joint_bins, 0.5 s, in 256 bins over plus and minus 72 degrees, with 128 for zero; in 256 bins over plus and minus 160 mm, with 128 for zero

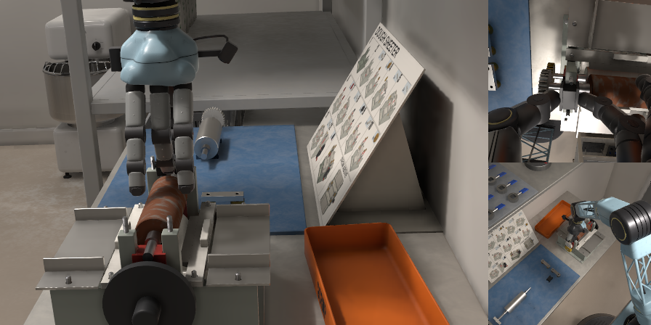R joints 8 33 -12 107 11 41 57, 670 -188 182, 1 0 -100, 12 -99 0, 21, tips 0 -24 174, 30 94 176, 0 20 177, -30 100 175. Torso joints 541. Camera 892 -1083 503, -12 93 -35, 99 11 -4

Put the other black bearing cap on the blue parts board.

127 124 128 127 126 132 127 9 128 132 127 128 128 128 128 122 126 128 128 128 128
